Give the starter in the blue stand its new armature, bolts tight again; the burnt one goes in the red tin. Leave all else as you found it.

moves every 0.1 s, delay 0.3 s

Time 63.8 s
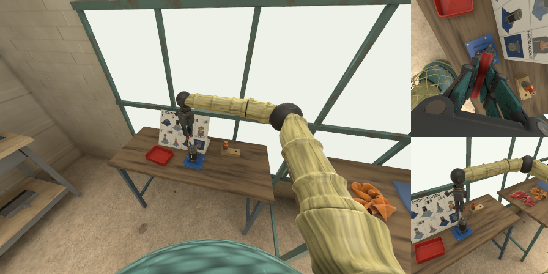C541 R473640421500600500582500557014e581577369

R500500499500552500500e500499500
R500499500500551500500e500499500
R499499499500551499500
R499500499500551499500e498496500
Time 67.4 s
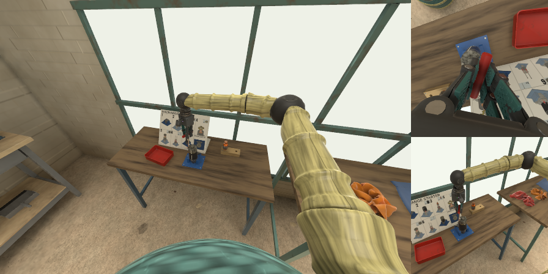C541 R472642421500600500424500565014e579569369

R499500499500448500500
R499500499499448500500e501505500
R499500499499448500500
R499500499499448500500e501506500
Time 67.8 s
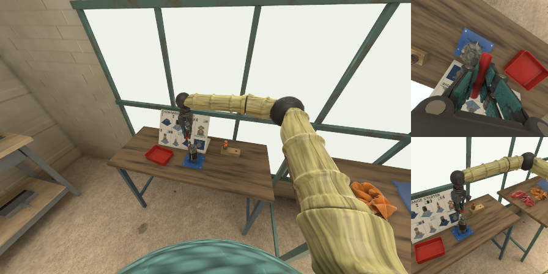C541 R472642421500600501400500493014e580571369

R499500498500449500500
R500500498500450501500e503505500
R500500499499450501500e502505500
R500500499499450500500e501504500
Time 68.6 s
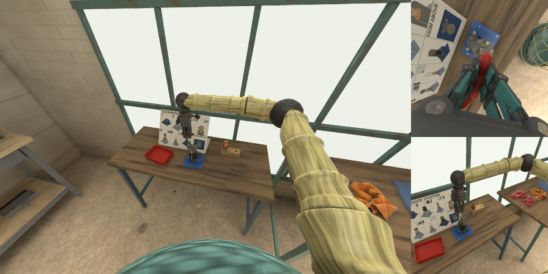C541 R472642421500600501503501400014e580573369

R500500499499450501500e502504500
R500500499499450500500e501505500
R500500499499450500500e501505500
R500500499499450500500
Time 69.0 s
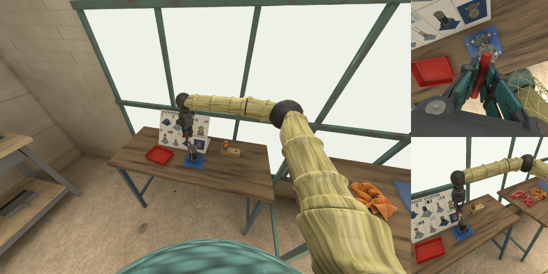C541 R472642421500600501571500430014e580574369

R500500499499450500500e501504500
R500500500499450500500
R500500500498450500500e500505500
R500500500498450500500
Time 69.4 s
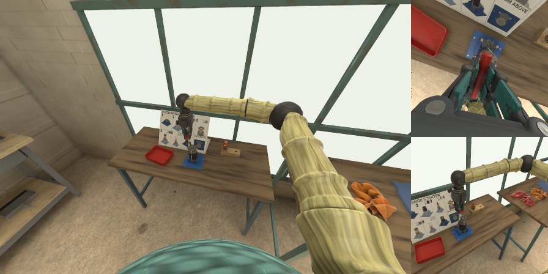C541 R472643421500600501600500497014e581576369

R500500499499451500500e500502500
R500497499499467500500
R500493499499491500500
R500491499499513500500e500498500
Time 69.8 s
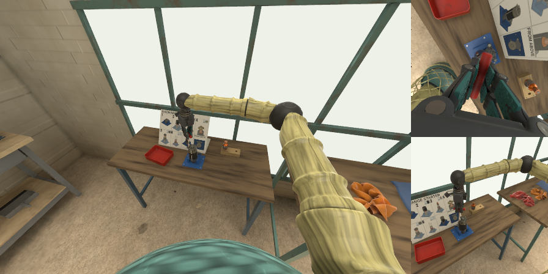C541 R473642421500600501575499566014e581576369

R500494499500528500500e500498500
R500498500500539500500e500498500
R499499500500547500500e499497500
R499499499500551500500e500499500
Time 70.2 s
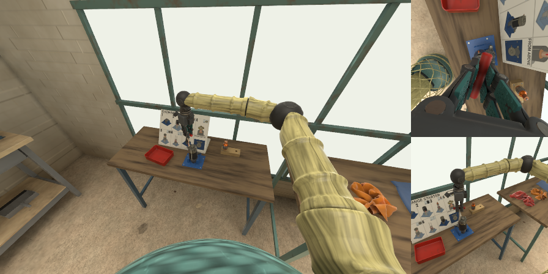C541 R473640421500600500571500570014e581576369

R499499498501551500500
R500500499501551500500e500496500
R500500500500552500500e500500500
R500500500499552500500
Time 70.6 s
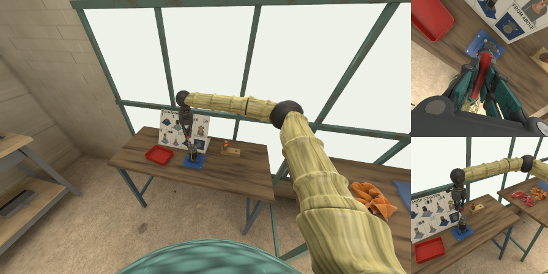C541 R473639421500600500600500507014e581575369

R499500500500552500500e499498500
R499499499500552500500
R499499499500551500500e499497500
R499499500500551500500e499497500
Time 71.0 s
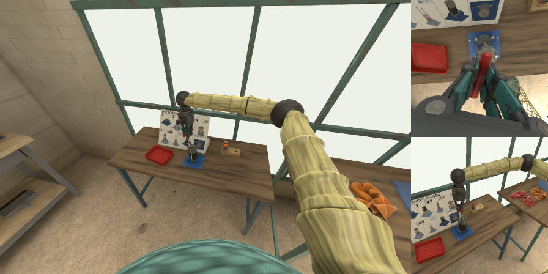C541 R472639421500600500576500435014e581574369

R499500500500552500500e499497500
R499499501500552500500e499497500
R500500500500551500500e500499500
R500500500500551500500
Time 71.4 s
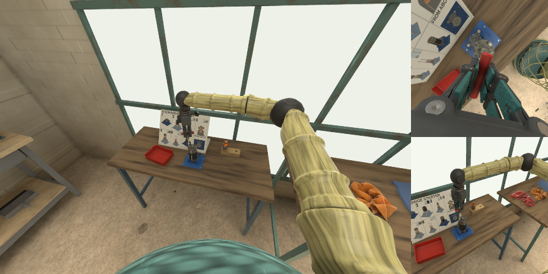C541 R472639421500600500508500400014e580572369

R500500500500552500500e499496500
R499499500500552500500e499498500
R500500500500552500500e499497500
R500499501500551500500e498494500
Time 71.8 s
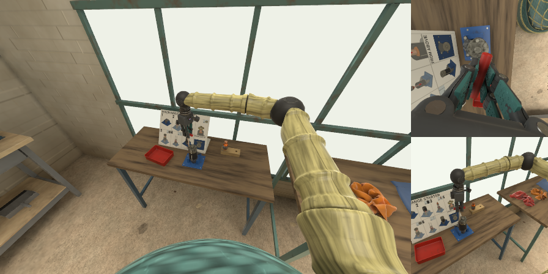C541 R472639421500600500436500423014e580571369

R500499500500551500500e499496500
R500499500500552500500e499496500
R500500500500552500500e499497500
R500500500500552500500
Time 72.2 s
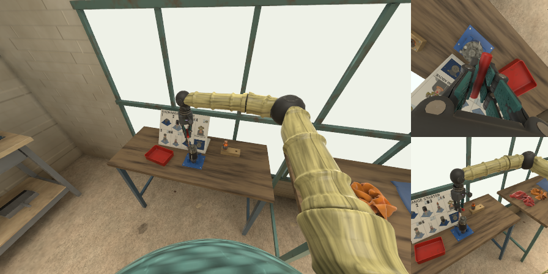C541 R472639421500600500400500490014e580569369

R500500500500552500500e500494499
R500499499500551500500e501496499
R500500499500550500500e501496499
R500500500500536500500
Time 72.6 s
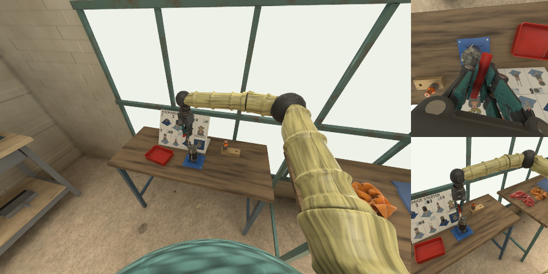C541 R472639421500600500423500564014e579567368

R500502500500516500500
R500504499
R500506499
R500504500
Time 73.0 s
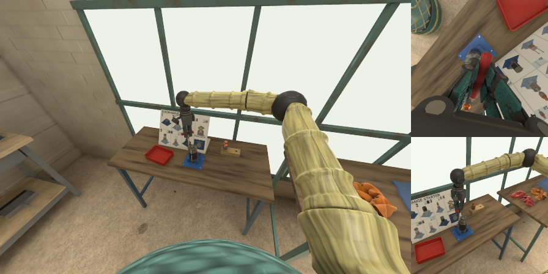C541 R472640421500600500473500596014e579565368

hold
hold
R499500499500479500500e502505500
R499500499500458500500e501509501
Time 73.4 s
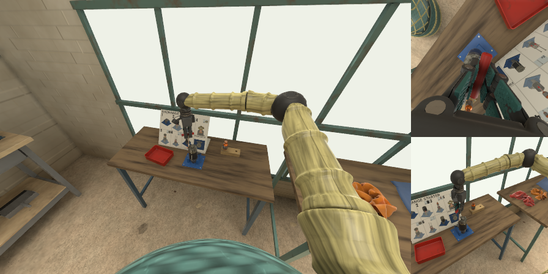C541 R472642421500600500474500597014e579565368

R499500500500451500500
R499500500499450500500e501505500
R499500499500449500500e500507501
R499500499500449500500e502506500
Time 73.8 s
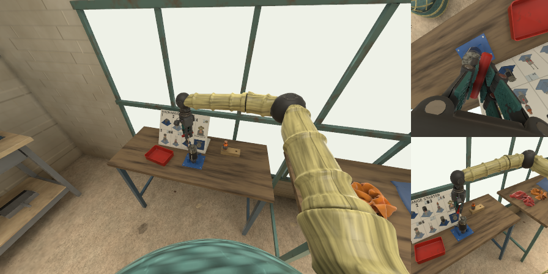C541 R472642421500600501438500579014e579567368

R499500499499448501500e502505500
R499500499499448501500e500506501
R499500499499448500500e501505500
R499500499500449500500e502506500
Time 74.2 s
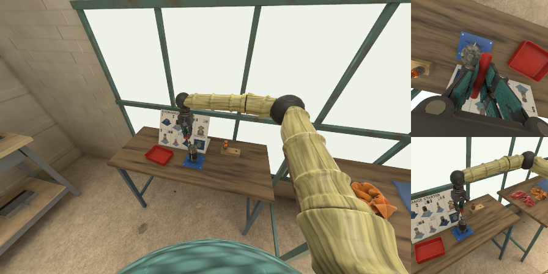C541 R472642421500600501401500514014e579569369

R499500498500449500500
R500500498499450501500e502503500
R500500499499450500500e502506500
R499500499499450500500e501505500
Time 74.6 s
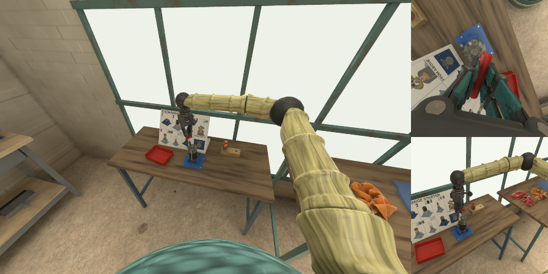C541 R472641421501600501420501441014e580571369

R499500499499450500500e501505500
R500500499499450500500
R500500499499450501500e502504500
R500500499499450501500e502506500
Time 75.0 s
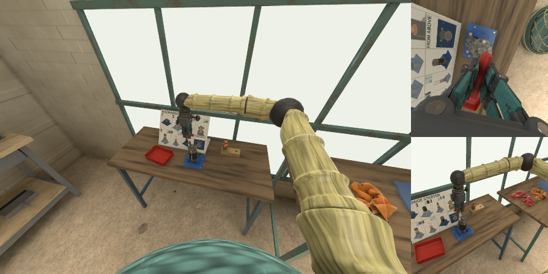C541 R472642421500600501482501402014e580572369

R500500498499450500500e501505500
R500500499499450500500e501504500
R500500499499450500500e501504500
R500500499499450500500e501505500
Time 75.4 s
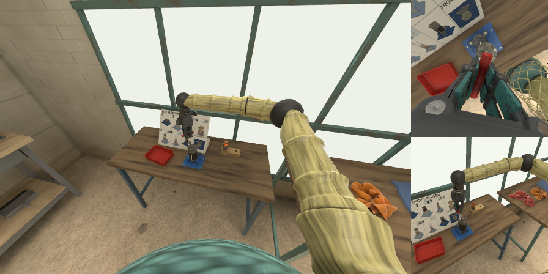C541 R472641421500600501555500416014e580573369

R500500499499450500500
R500500500499451500500e501504500
R500500500499450500500
R500500500499450500500e500503500
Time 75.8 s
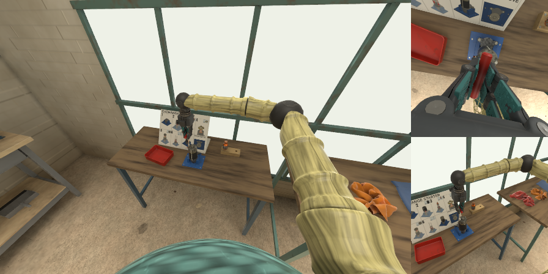C541 R472641421500600501597500476014e581575369

R500500500499450500500e501506500
R500500499499450500500
R500497500499465500500e500500500
R500493499499488500500
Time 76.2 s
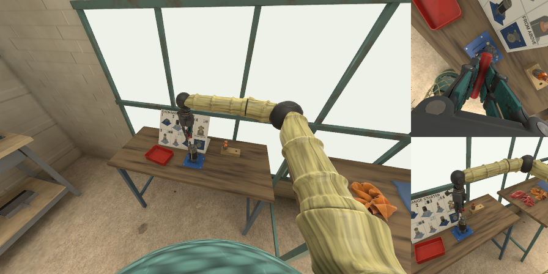C541 R473641421500600501587499549014e581575369

R500491499499510500500
R500493499500527500500e500496500
R500497499500539500500e500499500
R499500499500547500500e499498500
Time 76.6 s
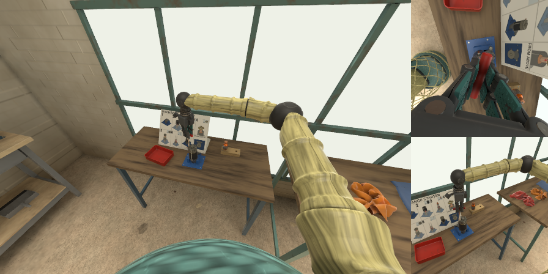C541 R473640421500600500563500577014e581576369

R499500500500550500500e499497500
R500499499500551500500e500497500
R500499499500551500500e500497500
R500500499500551500500e500498500
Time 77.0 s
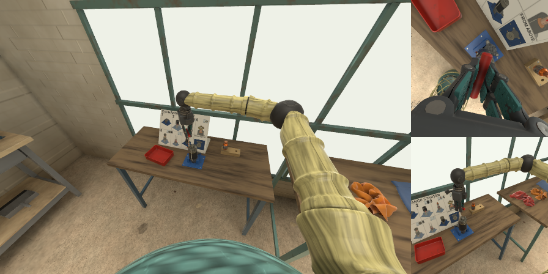C541 R472639421500600500596500527014e581574369

R499500500500551500500e499497500
R499500500500552500500e499497500
R499499499500552500500e499496500
R499499499500552500500e499496500
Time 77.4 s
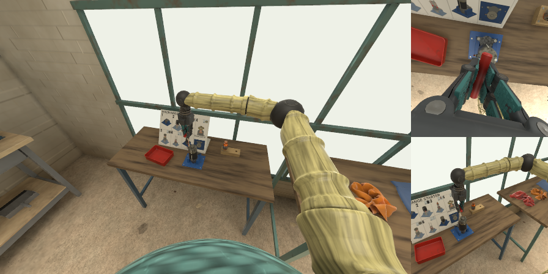C541 R473639421500600500588500452014e581574369

R499499500500551500500e499497500
R499500500500552500500e499497500
R499500500500552500500e499497500
R500500500500552499500e498496500
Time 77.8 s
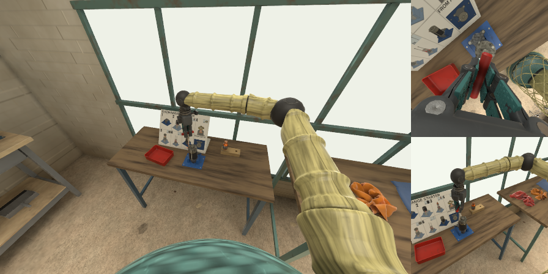C541 R472639421500600500529500404014e581572369

R500499500500552500500e499496500
R499499500500551500500e499497500
R500500500500551500500
R500500501500551500500e498495500
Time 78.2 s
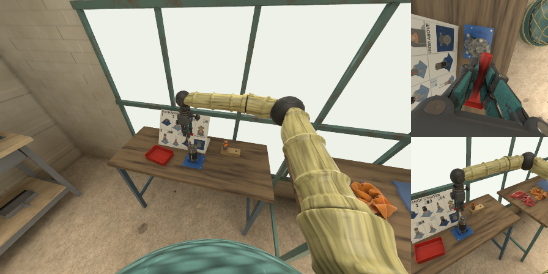C541 R472639421500600500453500412014e580571369

R500499500500552500500e499497500
R500499500500551500500e499497500
R500499500500551500500e498494500
R500500500500552500500e498495500
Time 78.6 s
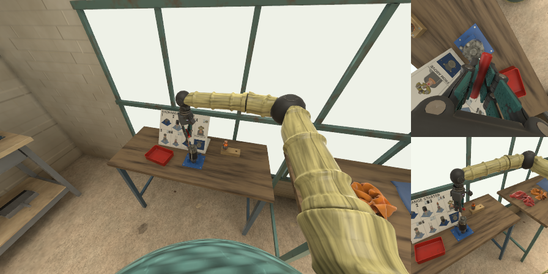C541 R472639421500600500405500470014e580568369

R500500500500552500500e501495499
R500500500500551500500e501496499
R500499500500551500500e500494499
R500499499500552500500e500494499
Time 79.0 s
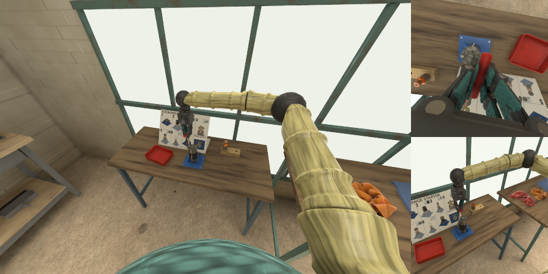C541 R472639421500600500411500546014e579566368

R500500499500539500500
R500503500500517500500
R500505500
R500506500
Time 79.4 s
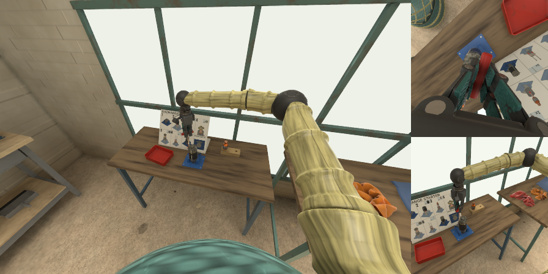C541 R472639421500600500466500594014e579564368

R500504499
R500502499500500500500
hold
hold
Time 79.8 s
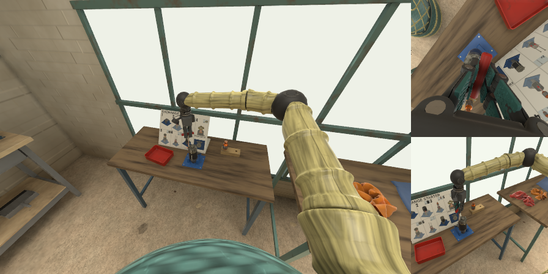C541 R472641421500600500474500597014e579564368

R499500500500478500500e499504501
R499500500500456500500e501509501
R499500499500449500500
R499500499500448500500e500506501
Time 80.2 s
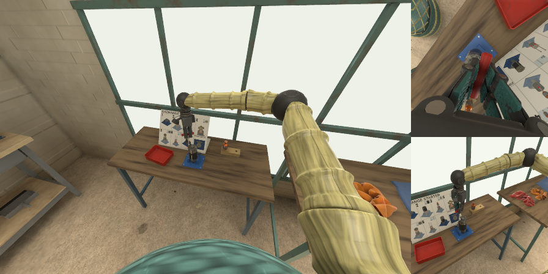C541 R473641421500600500470500595014e579564368

R499500499499447500500e500508501
R499500499499447500500e500507501
R499500499499448500500e502506500
R499500499499448500500e501505500
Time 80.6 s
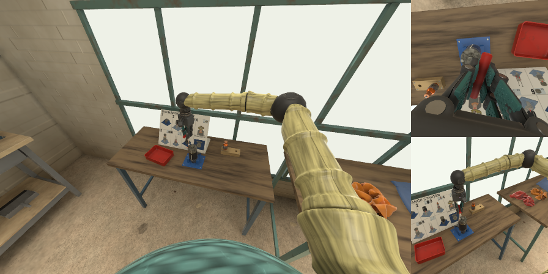C541 R472641421500600501412500547014e579567368

R499500499499448500500e501505500
R499500498499448500500e502507500
R499500498499448501500
R499500498499449501500e502505500
